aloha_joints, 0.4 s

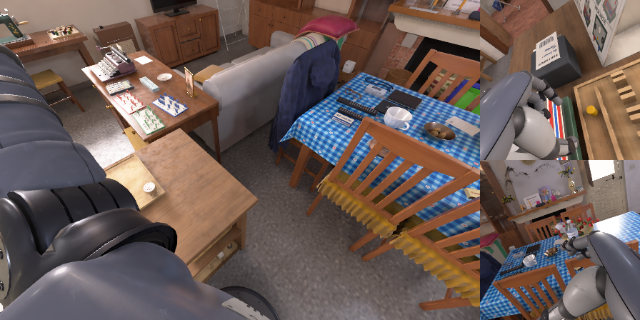R joints -10 46 64 126 82 -75 51, 408 -451 528, 61 63 -48, 78 -59 22, 96, tips 15 -12 123, 21 106 124, 4 106 125, -13 107 122, -28 104 102. L joints -42 108 -64 100 -75 24 -8, -56 630 117, -4 6 -100, 100 -2 -4, 32, tips 15 -14 124, 15 -79 125, 7 -43 74, -10 -40 66, -21 -39 60. Torso joints 862. Base. Head 35 51. Camera 114 44 748, 52 36 -78, 57 -82 0
[-0.726, 1.892, -1.115, 1.738, -1.303, 0.413, -0.145, 0.33, 0.015, -0.014, 0.124, 0.015, -0.079, 0.125, 0.007, -0.043, 0.074, -0.010, -0.040, 0.066, -0.021, -0.039, 0.060, -0.177, 0.799, 1.114, 2.195, 1.436, -1.302, 0.898, 1.00, 0.015, -0.012, 0.123, 0.021, 0.106, 0.124, 0.004, 0.106, 0.125, -0.013, 0.107, 0.122, -0.028, 0.104, 0.102, 0.862, 0.000, 0.000, 0.000, 0.605, 0.887]

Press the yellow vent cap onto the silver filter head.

[-0.565, 1.658, -1.231, 1.395, -0.951, 0.520, -0.684, 0.34, 0.016, -0.014, 0.124, 0.015, -0.079, 0.125, 0.007, -0.043, 0.074, -0.010, -0.040, 0.066, -0.021, -0.039, 0.060, -0.177, 0.800, 1.110, 2.190, 1.435, -1.299, 0.895, 1.00, 0.015, -0.012, 0.123, 0.021, 0.106, 0.124, 0.004, 0.106, 0.125, -0.013, 0.107, 0.122, -0.028, 0.104, 0.102, 0.862, 0.000, 0.000, -0.001, 0.604, 0.887]
